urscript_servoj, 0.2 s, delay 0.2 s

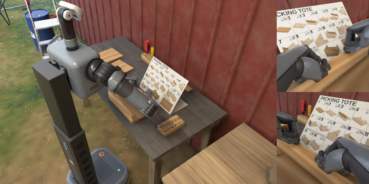R joints 24 48 -73 81 -51 -12 144, 512 -93 861, 11 46 -88, 98 9 17, 0, tips 38 63 102, 25 42 65, 6 40 64, -13 38 57. L joints 27 35 -65 66 -52 13 128, 530 24 864, -7 -48 -87, -88 44 -17, 0, tips 37 -63 102, 25 -43 65, 6 -40 65, -13 -38 59. Torso joints 839. Base. Camera -459 -972 2048, 54 53 -66, 69 -72 -1
servoj([0.4140, 0.8365, -1.2697, 1.4070, -0.8932, -0.2126, 2.5067]) # right
rq_move(255) # right
set_thumb([0.038, 0.063, 0.102]) # right
set_index([0.025, 0.042, 0.065]) # right
set_middle([0.006, 0.040, 0.064]) # right
set_ring([-0.013, 0.038, 0.057]) # right
servoj([0.4790, 0.6145, -1.1338, 1.1436, -0.9125, 0.2247, 2.2324]) # left
rq_move(255) # left
set_thumb([0.037, -0.063, 0.102]) # left
set_index([0.025, -0.043, 0.065]) # left
set_middle([0.006, -0.040, 0.065]) # left
set_ring([-0.013, -0.038, 0.059]) # left
set_torso([0.839])
set_base([0.000, 0.000, 0.0000])

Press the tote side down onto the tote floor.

servoj([0.3158, 0.7685, -1.1438, 1.3455, -1.0104, -0.1235, 2.5474]) # right
set_thumb([0.038, 0.064, 0.102]) # right
set_ring([-0.013, 0.036, 0.060]) # right
servoj([0.4515, 0.5784, -1.1067, 1.0927, -0.8906, 0.2575, 2.1969]) # left
set_thumb([0.037, -0.064, 0.102]) # left
set_index([0.025, -0.042, 0.064]) # left
set_ring([-0.013, -0.037, 0.059]) # left
set_torso([0.837])
